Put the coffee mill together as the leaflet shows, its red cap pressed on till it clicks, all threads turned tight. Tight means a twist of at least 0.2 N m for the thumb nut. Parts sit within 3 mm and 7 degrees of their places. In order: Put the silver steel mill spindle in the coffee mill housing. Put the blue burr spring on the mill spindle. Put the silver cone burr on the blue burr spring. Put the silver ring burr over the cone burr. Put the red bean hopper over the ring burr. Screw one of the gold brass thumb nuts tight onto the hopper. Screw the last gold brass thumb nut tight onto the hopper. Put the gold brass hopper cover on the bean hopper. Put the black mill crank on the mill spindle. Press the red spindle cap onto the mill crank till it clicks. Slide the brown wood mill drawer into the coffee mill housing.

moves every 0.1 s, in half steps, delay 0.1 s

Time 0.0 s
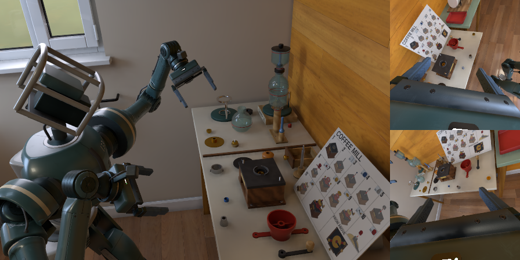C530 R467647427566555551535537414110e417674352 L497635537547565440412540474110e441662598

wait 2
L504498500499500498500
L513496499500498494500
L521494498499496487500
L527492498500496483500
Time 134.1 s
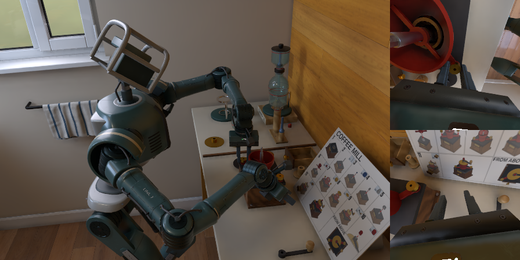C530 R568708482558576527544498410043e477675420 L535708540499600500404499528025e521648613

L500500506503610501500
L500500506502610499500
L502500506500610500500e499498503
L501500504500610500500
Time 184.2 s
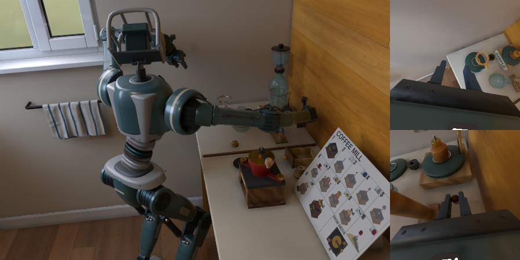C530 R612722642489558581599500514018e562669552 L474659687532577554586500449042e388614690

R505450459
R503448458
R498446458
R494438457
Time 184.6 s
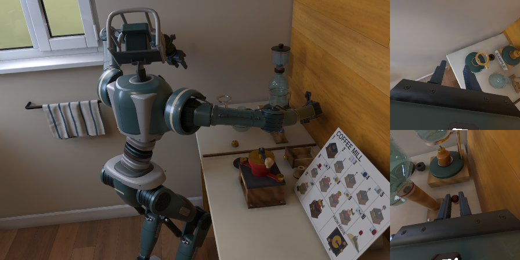C530 R612709632489558581599500513018e562662539 L474659687532577554586500449042e388614690

R489430457e490464444
R481426458e487466441
R469428461e482474440
R449432469e476480436
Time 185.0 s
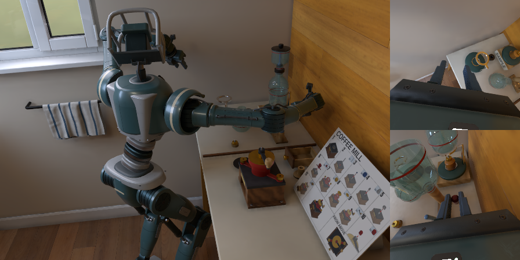C530 R609696624489558581599500513018e561657530 L474660687532577554586500449042e388615690

R431436478e473486433
R417444486e471492438
R410450491
R405454495
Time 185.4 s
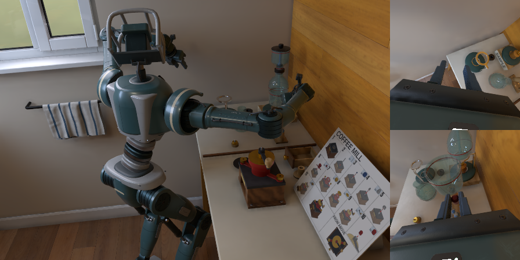C530 R594683619490558581599500513018e555654516 L474659687532577554586500449042e388615689

R403454500
R402456507
R403462515
R403468528
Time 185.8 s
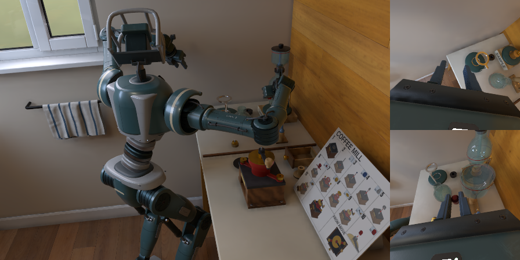C530 R571672620490558581599499513018e550654507 L474659687532577555586501449042e388615689

R406472540
R411478551
R414484560
R419492567e529472557
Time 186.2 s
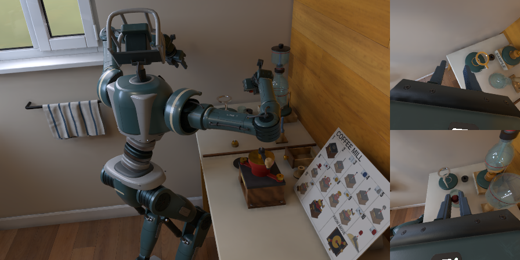C530 R553668629489558581599500513018e552653510 L474659687532577555586501449042e388615689

R423494572e531468572
R425496576e530466581
R425498576e526466591
R428496574e519466596
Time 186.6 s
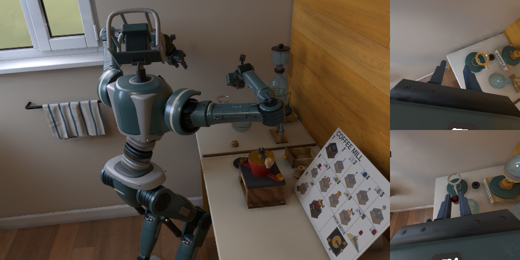C530 R537667645489558581599500514018e559646525 L474659687532577555586501449042e388615689

R433496568e511466592
R445496557
R460498540
R480500521
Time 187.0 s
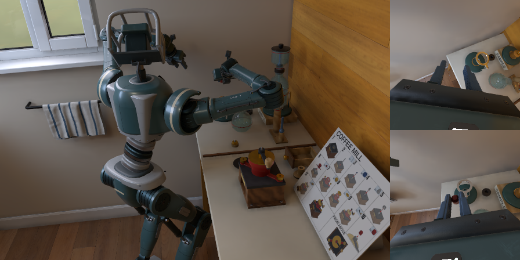C530 R523666658489558581599500514018e561639544 L474660687532577555586501449042e388615689

hold
hold
hold
hold
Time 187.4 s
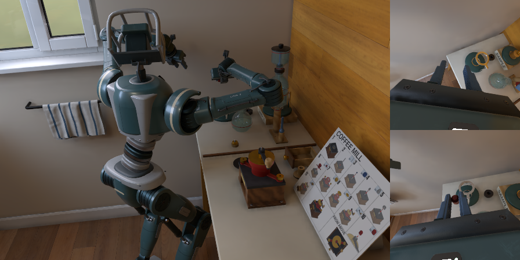C530 R522666660489557581599500514018e561638548 L474659687532577555586500449042e388615689

hold
B500499495
B499497487
B498495477
B497493468
B497492459
